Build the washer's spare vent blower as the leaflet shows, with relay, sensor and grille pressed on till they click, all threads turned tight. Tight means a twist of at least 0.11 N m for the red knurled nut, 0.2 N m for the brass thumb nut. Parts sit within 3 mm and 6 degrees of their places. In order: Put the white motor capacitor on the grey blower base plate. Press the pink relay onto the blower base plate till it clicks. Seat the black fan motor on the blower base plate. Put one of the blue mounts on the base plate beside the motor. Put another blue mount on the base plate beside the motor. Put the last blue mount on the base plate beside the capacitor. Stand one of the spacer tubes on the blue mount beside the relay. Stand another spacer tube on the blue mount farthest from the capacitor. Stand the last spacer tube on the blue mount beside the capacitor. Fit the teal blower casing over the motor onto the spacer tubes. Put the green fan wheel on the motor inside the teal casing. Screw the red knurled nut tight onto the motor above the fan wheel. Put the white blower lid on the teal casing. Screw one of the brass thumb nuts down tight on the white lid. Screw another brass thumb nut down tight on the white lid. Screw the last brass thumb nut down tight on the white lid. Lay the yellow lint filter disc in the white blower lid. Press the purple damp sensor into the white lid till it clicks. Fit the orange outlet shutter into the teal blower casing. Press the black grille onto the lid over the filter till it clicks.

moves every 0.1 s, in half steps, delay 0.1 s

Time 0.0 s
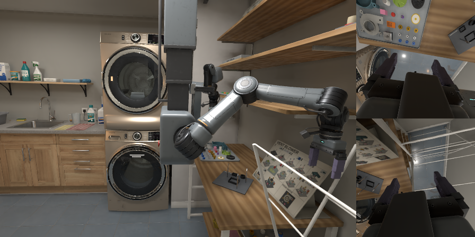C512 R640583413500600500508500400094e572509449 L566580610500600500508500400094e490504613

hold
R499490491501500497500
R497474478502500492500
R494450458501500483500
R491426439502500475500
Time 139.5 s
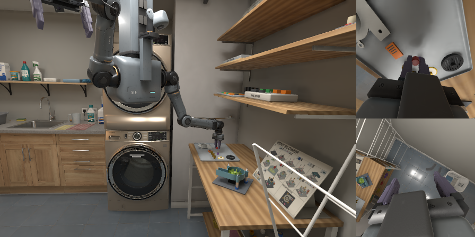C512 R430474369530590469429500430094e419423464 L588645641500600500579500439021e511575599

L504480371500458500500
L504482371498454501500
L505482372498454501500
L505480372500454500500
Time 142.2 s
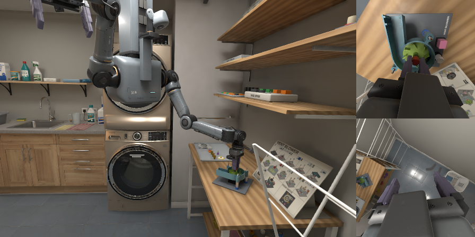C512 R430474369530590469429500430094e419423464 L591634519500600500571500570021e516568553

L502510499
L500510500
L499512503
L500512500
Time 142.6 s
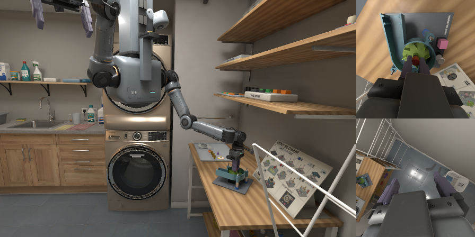C512 R430474369530590469429500430094e419423464 L591636519500600500571500570021e516567552

hold
L500500500
hold
hold
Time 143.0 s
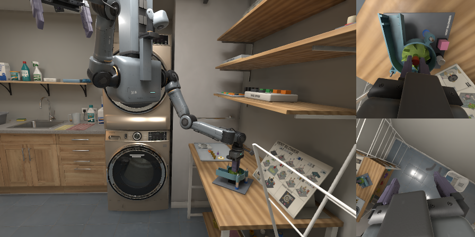C512 R430474369530590469429500430094e419423464 L591638519500600500571500570021e516567551

hold
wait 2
L501500502500548500500
L501500502500596500500
L501502502500614500500
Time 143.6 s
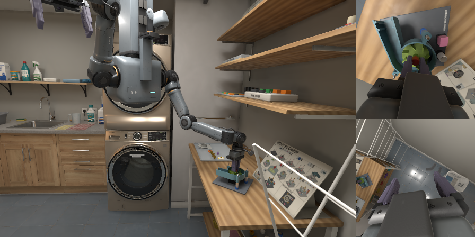C512 R430474369530590469429500430094e419423464 L591638519500600500586500551021e516568553

L500502500500616500500
L500502500500616500500
L500502500500616500500
L501502502500616500500
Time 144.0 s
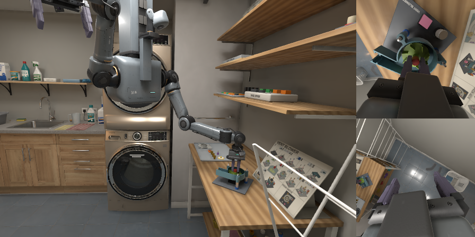C512 R430474369530590469429500430094e419423464 L591638519500600500594500467021e514571559

L501502502499616498500
L501502502499616498500
L502502499500616500500
L502502499500616500500
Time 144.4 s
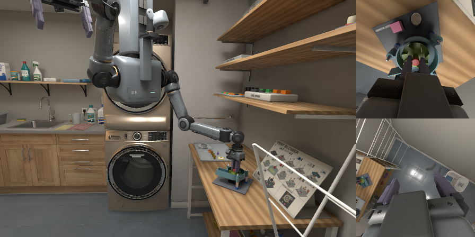C512 R430474369530590469429500430094e419423464 L591638519500600500536500407021e513573564

L500502500499616498500
L501502502499614498500
L503502501500616500500
L502502499500616500500
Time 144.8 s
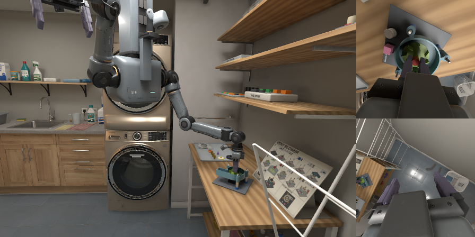C512 R430474369530590469429500430094e419423464 L591638519500600500452500412021e515573566

L502502499500616500500e531488511
L500502500500616500500
L500502500500614500500
L502502499500614500500
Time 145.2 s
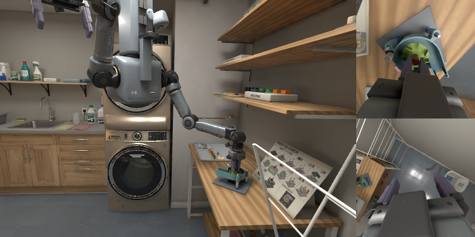C512 R430474369530590469429500430094e419423464 L591638519500600500402500481021e520571567

L502502499500616500500
L500502500500616500500
L500502500499616498500
L500502500500616500500
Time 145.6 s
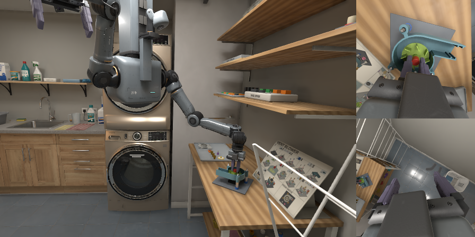C512 R430474369530590469429500430094e418423464 L591638519500600500422500563021e529566569

L502502499500614500500
L500502500500614500500
L500502500500614500500
L500502500500616500500
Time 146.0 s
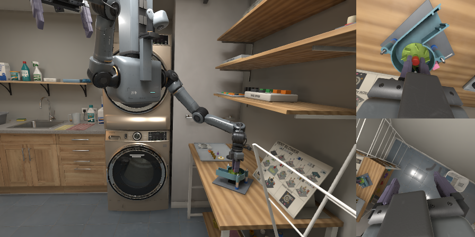C512 R430474369530590469429500430094e418423464 L591638519500600500498500600021e538559572

L500502500500616500500e519482507
L500502500500614500500
L500502500500614500500
L500502500500616500500
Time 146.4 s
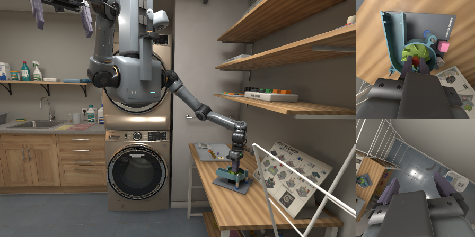C512 R430474369530590469429500430094e418423464 L591638519500600500575500566021e543554574

L500502500500614500500
L500502500500614500500
L500502500500606500500e509486503
L501502502500568500500
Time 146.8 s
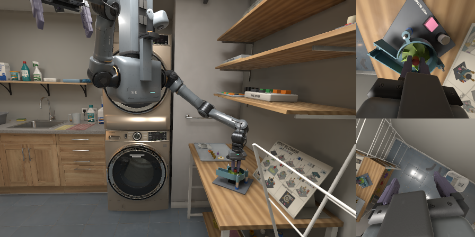C512 R430473369530590469429500430094e418423464 L591638519500600500597500477021e548549575

hold
hold
hold
L500500500500500500500
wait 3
L500500500500498500510
L500502500500498500509
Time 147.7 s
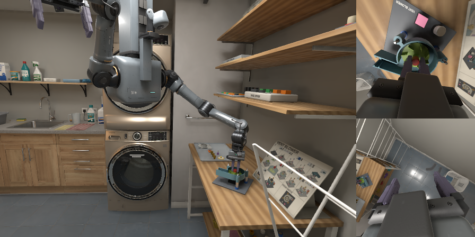C512 R430474369530590469429500430094e419423464 L591638519500600500594500466021e548549575

L500502500500496500500e506492501
L500502500500488500500e506492501
L502500499500448500500
L500500500500406500500
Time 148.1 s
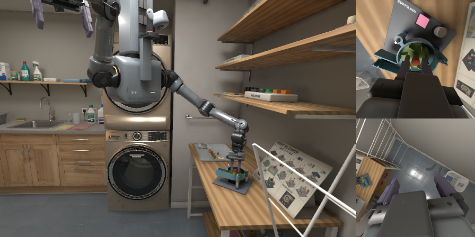C512 R430474369530590469429500430094e419423464 L591638519500600500596500471030e549548575

L500500500500386500500
L500500500500384500500
L500500500500386500500e479524497
L500500500500388500500
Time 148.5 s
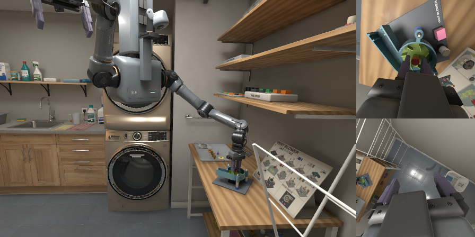C512 R430473369530590469429500430094e419423464 L591638519499600500588500547030e546550574

L498502501500386500500
L500500500502384499500e475526495
L500500500502382499500
L500502500500384500500
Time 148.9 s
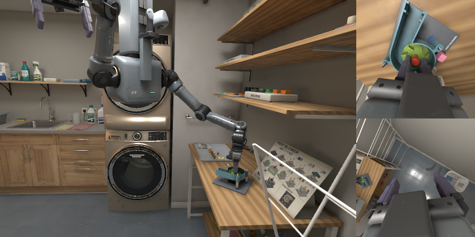C512 R430474369530590469429500430094e419423464 L591638519500600500521500598030e541556573

L503500501500384500500
L500500500500384500500e466528491
L499500498500384500500
L498502501500384500500
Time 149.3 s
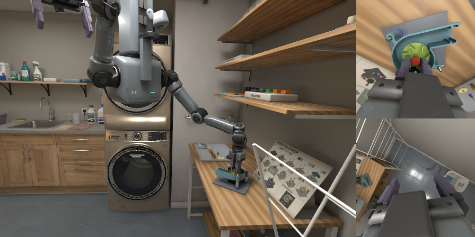C512 R430473369530590469429500430094e419423464 L591638519499600499429500571030e533563571

L502500499502384499500
L499500498502384499500
L499500498500382500500
L500500500500384500500
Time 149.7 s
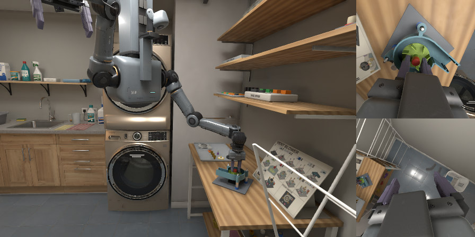C512 R430473369530590469429500430094e419423464 L591638519500600500400500501030e527567569

L501500502500384500500
L500500500502384499500
L500500500502384499500
L501500497501384497500
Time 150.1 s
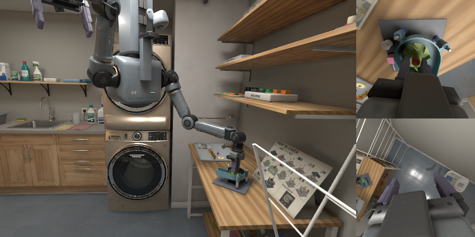C512 R430474369530590469429500430094e419423464 L591638519499600500437500423030e519571567

L500500500499384498500
L500500500500386500500
L500500500500384500500
L502500499502384499500
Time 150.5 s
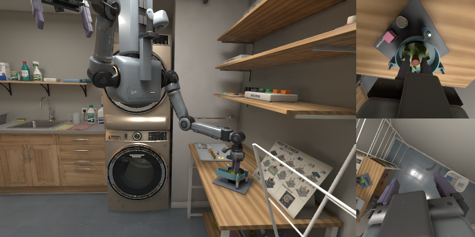C512 R430474369530590469429500430094e419423464 L591638519500600500530500405030e514573565

L500500500502384499500
L502500499500384500500
L501500502500384500500
L501500502500384500500
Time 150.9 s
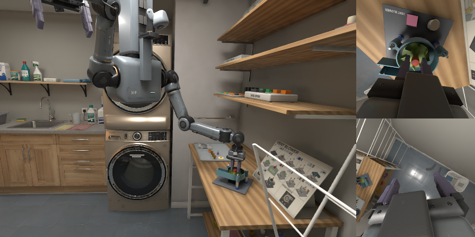C512 R430474369530590469429500430094e419423464 L591638519500600500588500453030e513572562

L500500500502384499500
L499500498502384499500
L500498500500384500500e509486473
L500500500500384500500
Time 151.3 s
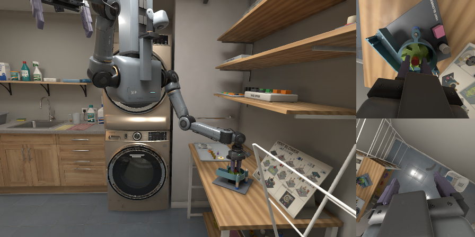C512 R430474369530590469429500430094e419423464 L591638519500600500592500539030e514570556

L501500502501384502500
L500498500501384502500
L500500500500384500500e510474460
L499502498502390499500
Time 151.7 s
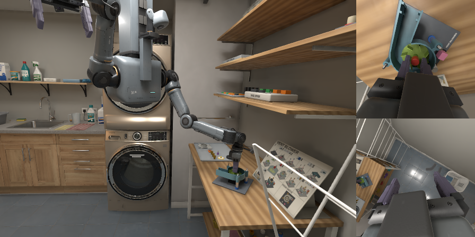C512 R430474369530590469429500430094e419423464 L591638519499600499528501596030e517565548

L498500501503430501500
L502498499501474502500
L501500502500496500500
L500500500
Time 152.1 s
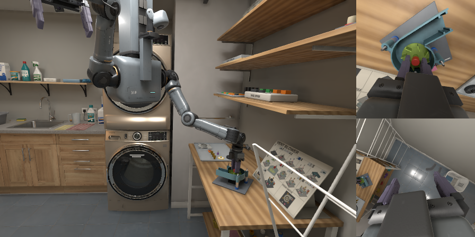C512 R430474369530590469429500430094e419423464 L591638519499600500474500597030e518561542

hold
L500500500500500500470
hold
L500500500500502500500
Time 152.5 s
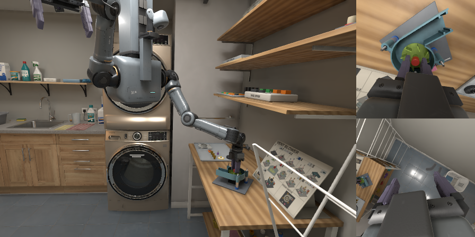C512 R430474369530590469429500430094e419423464 L591638519500600500474500597030e518561542

L500500500500504500500
L500500500500510500500
L500500500500546500500
L503500501500590500500e494524535
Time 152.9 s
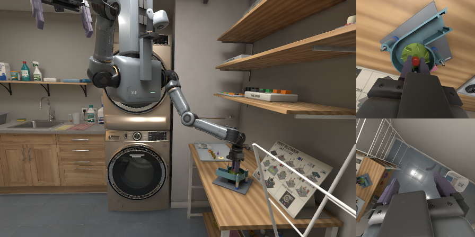C512 R430474369530590469429500430094e419423464 L591638519500600500478500597021e518562542

L503500501500610500500
L501500502499616498500
L500500500499616498500
L501500502500616500500
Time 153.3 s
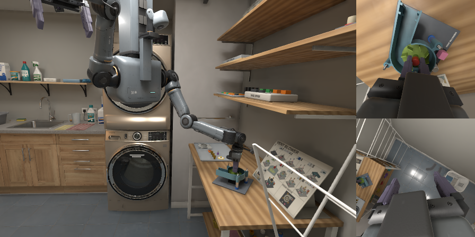C512 R430474369530590469429500430094e419423464 L591638519499600500551500586021e516567550

L503500501500616500500
L503500501499616498500
L501500502499616498500
L503500501500616500500
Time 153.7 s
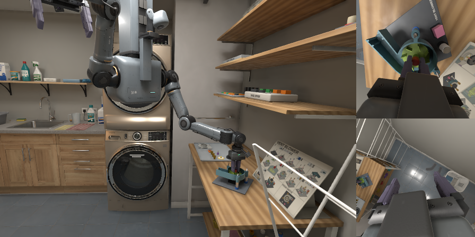C512 R430474369530590469429500430094e419423464 L591638519500600500599500515021e514571558

L503500501500616500500
L503500501499616498500
L503500501499616498500
L503500501500616500500
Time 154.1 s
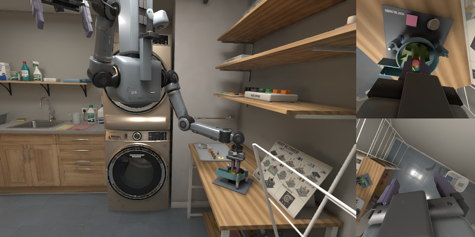C512 R430474369530590469429500430094e419423464 L591638519500600500575500434021e513573563

L503500501500616500500
L503500501499616498500
L503500501499614498500
L503500501500616500500e525492510
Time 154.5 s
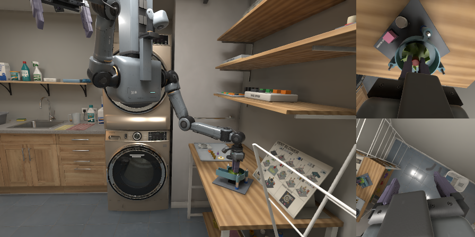C512 R430474369530590469429500430094e419423464 L591638519500600500496500400021e514573565

L503500501500616500500
L503500501500616500500
L503500501500616500500
L503500501500616500500
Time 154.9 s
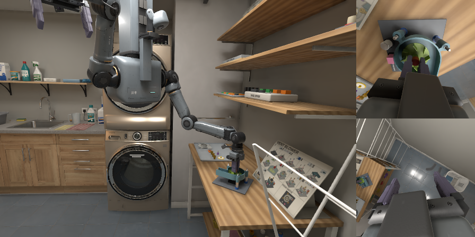C512 R430474369530590469429500430094e418423464 L591638519500600500421500439021e520571567

L502500499500616500500
L502500499500616500500
L502500499500614500500
L502500499500616500500
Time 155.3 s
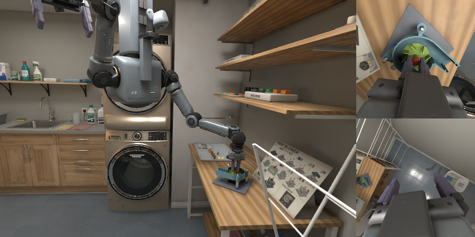C512 R430474369530590469429500430094e418423464 L591638519500600500402500522021e528567569

L502500499500616500500
L502500499500616500500
L502500499500616500500
L503500501500616500500
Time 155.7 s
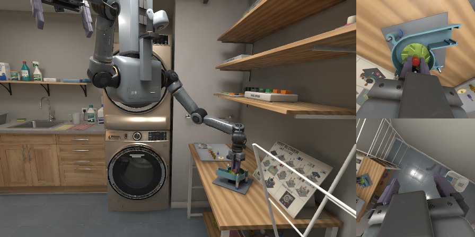C512 R430474369530590469429500430094e418423464 L591638519500600500455500589021e537560572

L501502502500614500500
L500502500500614500500
L502502499500616500500e517482503
L503502501500616500500
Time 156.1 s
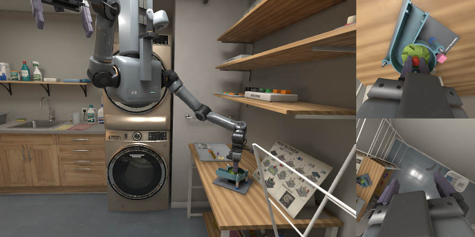C512 R430474369530590469429500430094e418423464 L591638519499600500549500587021e544553574

L501502502501616497500
L503502501501616497500
L503502501500616500500
L503502501500610500500
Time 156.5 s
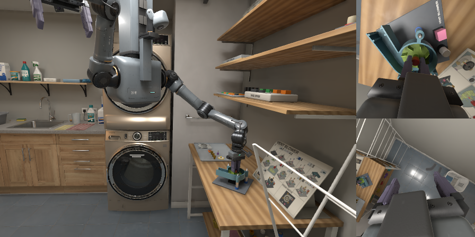C512 R430474369530590469429500430094e418423464 L591638519500600500596500528021e547550575

L503502501501570497500
L503502501501526497500
hold
hold
